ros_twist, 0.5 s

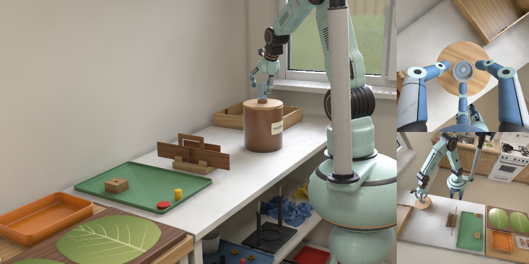R 456 -284 275, 40 -28 -87, -86 -44 -25, 55, tips 0 -36 147, 31 18 147, -30 18 146. Base. Camera -484 1446 666, 57 -77 -29, -81 -59 -5

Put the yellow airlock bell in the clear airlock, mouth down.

twist: {linear: {x: -0.015, y: 0.069, z: 0.070}, angular: {x: -0.06, y: -0.10, z: 0.10}}
gripper: {position: 0.041}
thumb: {thumb_x: 0.000, thumb_y: 0.019, thumb_z: 0.001}
index: {index_x: -0.016, index_y: -0.009, index_z: 0.000}
middle: {middle_x: 0.010, middle_y: -0.008, middle_z: 0.004}
cmd_vel: {linear: {x: 0.000, y: 0.000}, angular: {z: 0.000}}
